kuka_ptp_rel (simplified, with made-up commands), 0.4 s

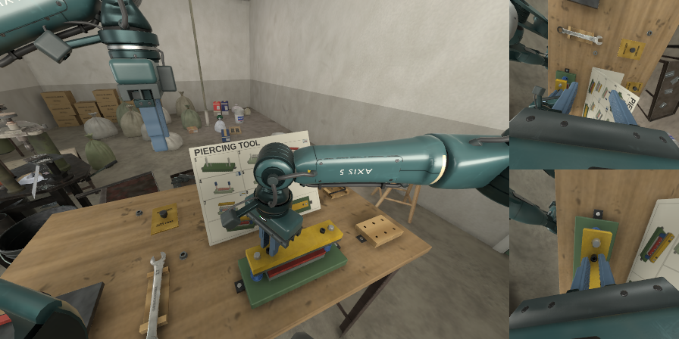R joints 105 8 -97 104 -77 82 -53, 351 44 127, 0 0 -100, 56 83 0, 17. L joints 140 53 -103 102 -55 111 -3, 367 259 359, 0 0 -100, 82 57 0, 58. Torso joints 374. Base. Camera 117 21 474, 83 20 -53, 23 -97 0

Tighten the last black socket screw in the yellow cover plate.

R: PTP_REL {A1 -2.99, A2 0.34, A3 2.98, A4 0.08, A5 -2.48, A6 3.02, A7 -50.93}
L: PTP_REL {A1 0.02, A2 -0.01, A3 0.01, A4 -0.07, A5 0.01, A6 0.04, A7 -0.03}
